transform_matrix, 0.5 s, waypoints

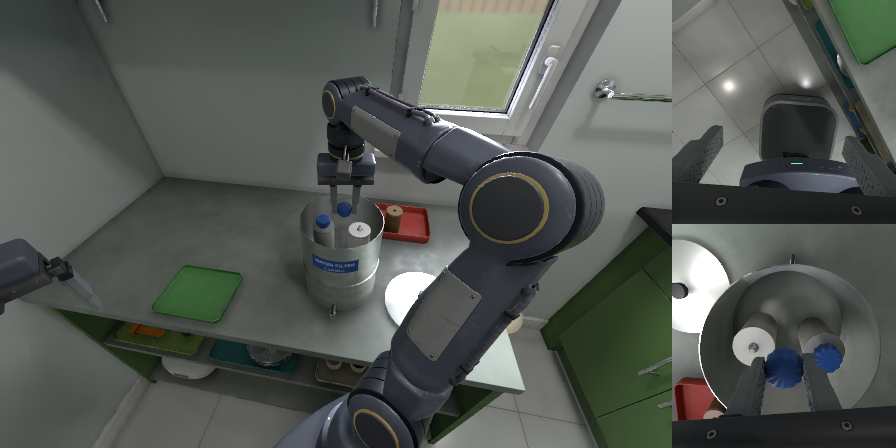R 360 -384 287, 0 1 -100, 67 74 0, 33. L 429 121 312, 0 0 -100, 0 -100 0, 110. Base. Head -43 42. Camera 33 -58 653, 55 -50 -67, -68 -74 0
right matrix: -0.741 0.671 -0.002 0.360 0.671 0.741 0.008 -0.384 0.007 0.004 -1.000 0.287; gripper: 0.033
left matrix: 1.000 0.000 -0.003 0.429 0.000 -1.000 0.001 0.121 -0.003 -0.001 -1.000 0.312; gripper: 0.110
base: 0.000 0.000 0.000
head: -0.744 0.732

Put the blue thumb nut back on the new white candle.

right matrix: -0.798 0.603 0.001 0.338 0.603 0.798 0.009 -0.418 0.005 0.008 -1.000 0.276; gripper: 0.022
left matrix: 1.000 0.000 -0.001 0.429 0.000 -1.000 0.001 0.121 -0.001 -0.001 -1.000 0.312
